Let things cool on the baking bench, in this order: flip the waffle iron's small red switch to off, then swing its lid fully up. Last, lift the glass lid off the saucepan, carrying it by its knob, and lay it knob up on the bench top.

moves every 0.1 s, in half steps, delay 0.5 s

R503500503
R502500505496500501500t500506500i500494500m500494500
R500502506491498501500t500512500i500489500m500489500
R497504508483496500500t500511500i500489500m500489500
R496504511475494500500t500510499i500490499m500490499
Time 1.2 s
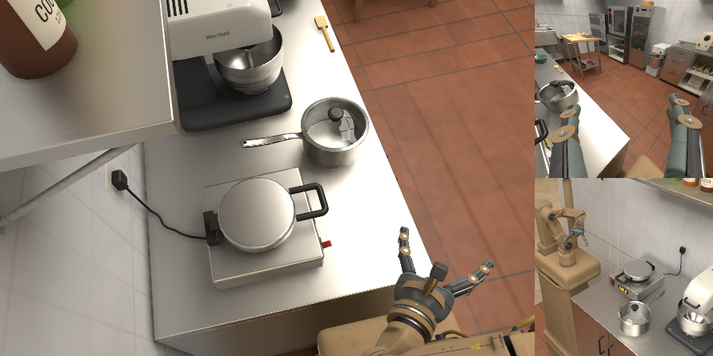C561 R554656297555529578583489445106t500437622i510562623m490562623e574624259

R493506514470492500500t500507499i500490499m500490499
R492510516467490504500t500506500i500489500m500489500
R490512516466488505500t500505500i500488500m500488500
R490514516468486506500t500506500i500488500m500488500
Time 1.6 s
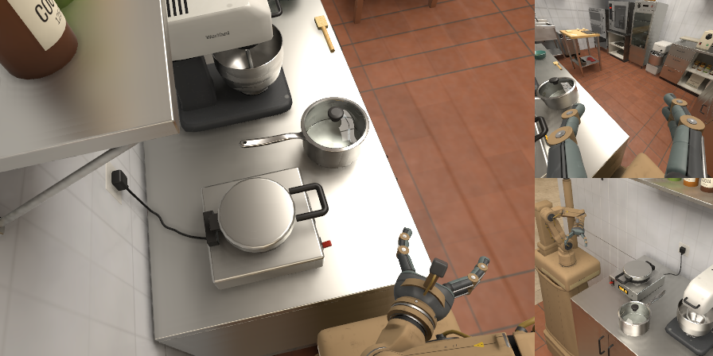C561 R554657297554535577584486448092t500447623i510553624m490553624e575624258

R490516516468486506500t500507500i500488500m500488500
R490520516468486508500t500508500i500489500m500489500
R488522517469484510500t500509500i500495500m500495500
R485524518470484513500t500509500i500495500m500495500
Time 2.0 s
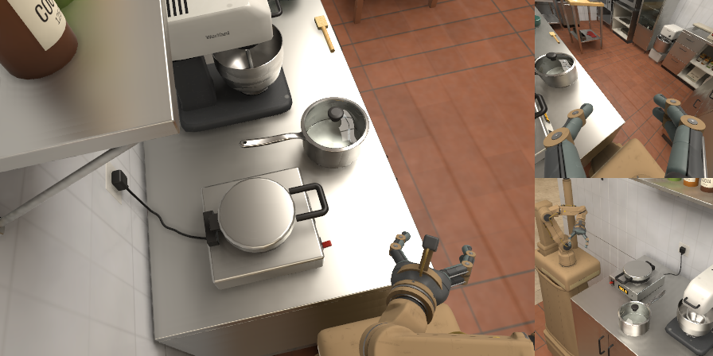C561 R551659300548554569588475459072t500454622i510540623m490540623e577625253

R485526520472484514500t500509500
R487528521474482514500t500503500i500497500m500497500
R486530523477482518500t500513498i500489498m500489498
R486534523478484520500t500504500i500499500m500499500
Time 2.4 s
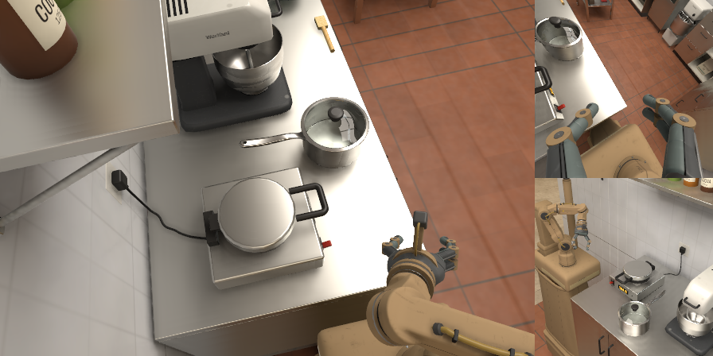C561 R548664303537573558593472475051t500463622i510528623m490528623e575625246

R486536523480486521500t500510498i500495499m500495499
R485536525482486521500t500498501i500505501m500505501
R487538525484486522500
R490540524486486523500
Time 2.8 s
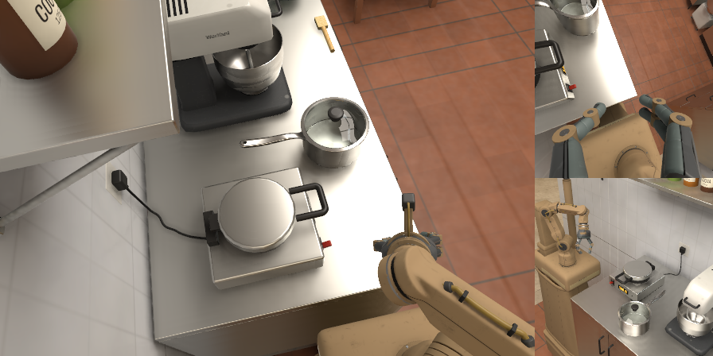C561 R544671307521587545598480492038t500471622i510524623m490524623e568624242

R490542524488488523500t500498500
R488542523490490524500
R490542524492490525500
R490544524493490525500
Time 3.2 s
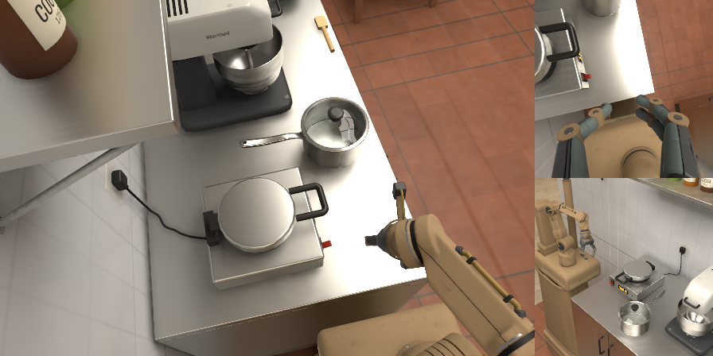C561 R540679312502594533600496505034t500476622i510524623m490524623e560622244

R490546522496492524500
R491546520499494523500
R491544520499496523500
R492544518499498521500
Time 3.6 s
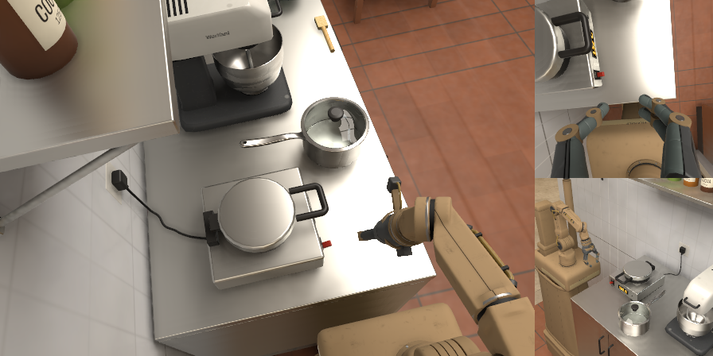C561 R537688317482595525598515513037t500474622i510525623m490525623e556621252

R492544518502498520500
R490544516502500520500
R491542514500500517500
R493538514502502513500
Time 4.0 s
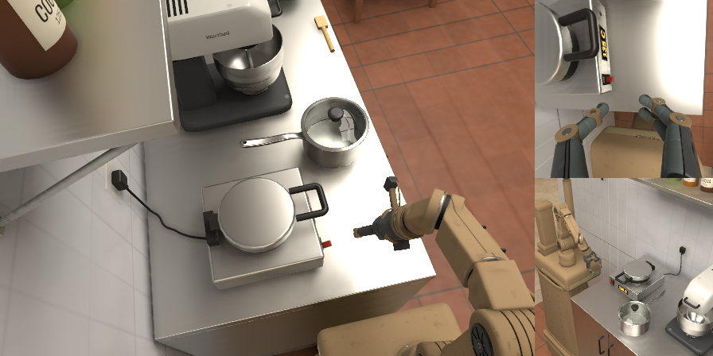C561 R534697321466592522594530517037t500474622i510526623m490526623e555621260

R495530513503502510500
R499522508502502507500
R501512504
hold
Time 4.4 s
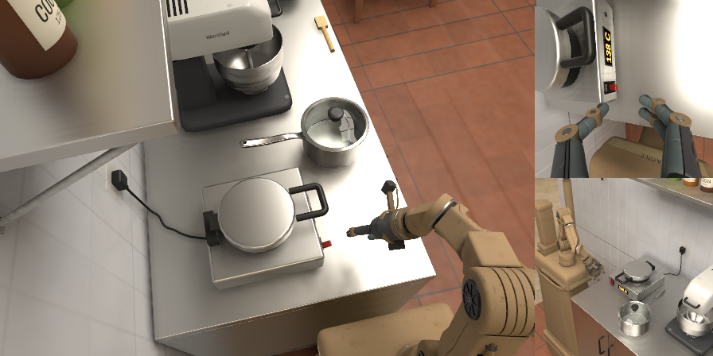C561 R532707325453585522588544517037t500474622i510526623m490526623e556623271

R502500501502500501500
hold
hold
hold
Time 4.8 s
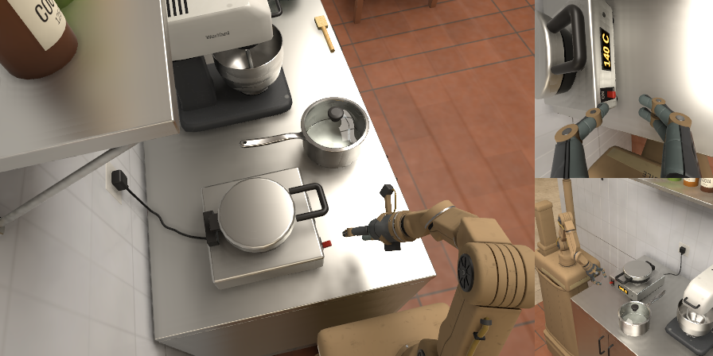C561 R531713327447582523585550517037t500474622i510526623m490526623e557626280

hold
hold
R501500503
hold
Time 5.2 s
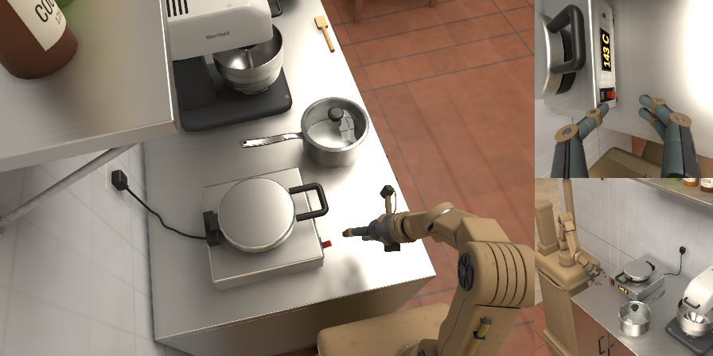C561 R531713327447581524585550517037t500474622i510526623m490526623e557626280

hold
R499502502
R493510502
R484520503
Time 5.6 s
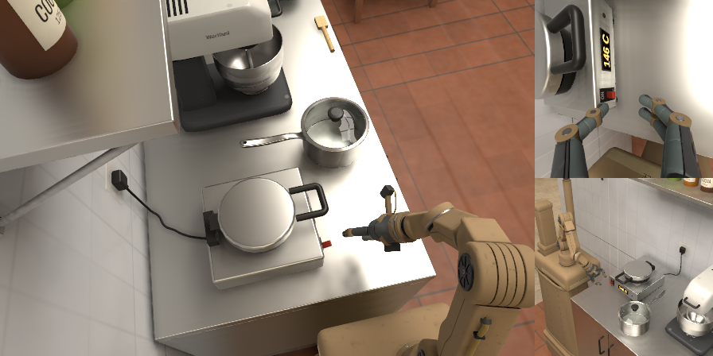C561 R531713327447581524585550517037t500474622i510526623m490526623e557626280

R474532502
R470540502500502500500
R476542502
R487538502
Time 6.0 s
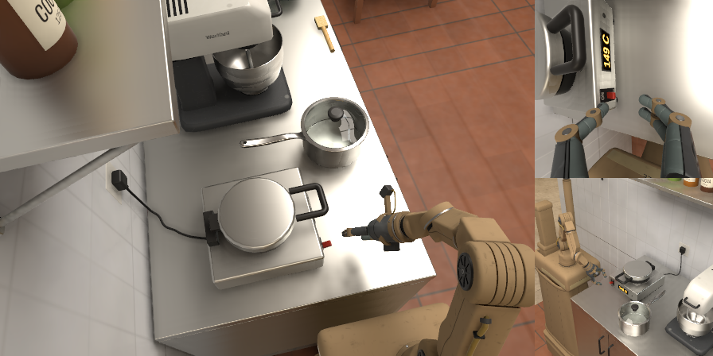C561 R530714327447581524585550517037t500474622i510526623m490526623e557626281

R496532501
R500526500
R502520501
R502514501
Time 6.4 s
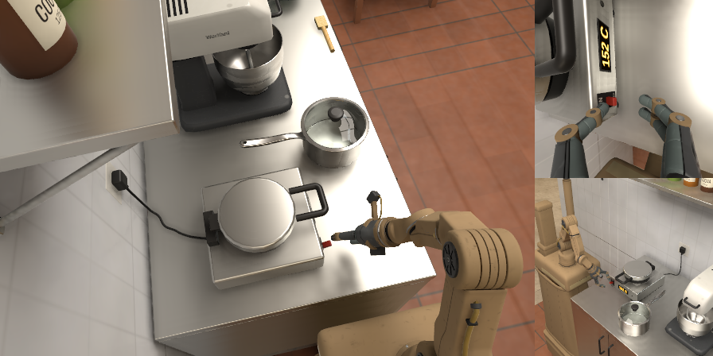C561 R523722327448582524585550517037t500474622i510526623m490526623e554630287

hold
hold
R501502503
hold
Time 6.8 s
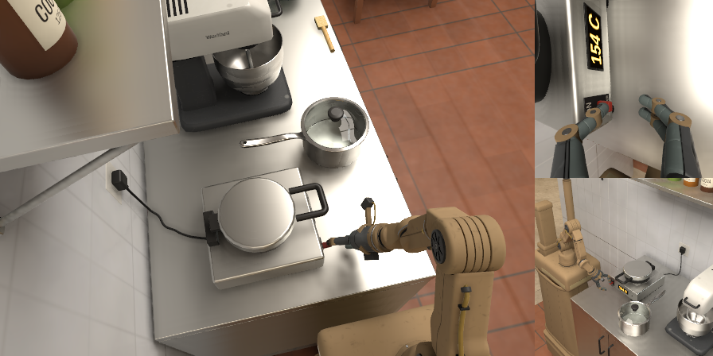C561 R523729327447581525585550517038t500474622i510526623m490526623e554633292

R501500503
R503492503
R503484503
R508470503499500502500
R511456506499500504500
R514448509498500506500
